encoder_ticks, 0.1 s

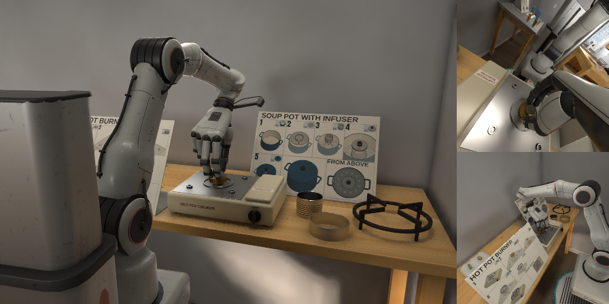R joints 11 23 82 -55 144 124, 501 -98 118, 2 1 -100, -98 20 -1, 35, tips 21 37 176, 34 93 178, 9 94 178, -14 58 85, -30 56 78. Torso joints 352. Base. Camera -534 -368 451, 94 22 -25, 22 -97 0
2169,2309,2986,1418,3683,3457,35,21,37,176,34,93,178,9,94,178,-14,58,85,-30,56,78,352,0,0,2048

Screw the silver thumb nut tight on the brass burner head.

2095,2276,3037,1307,3613,3255,34,21,38,176,34,94,178,9,95,178,-14,57,92,-30,57,80,352,0,0,2048
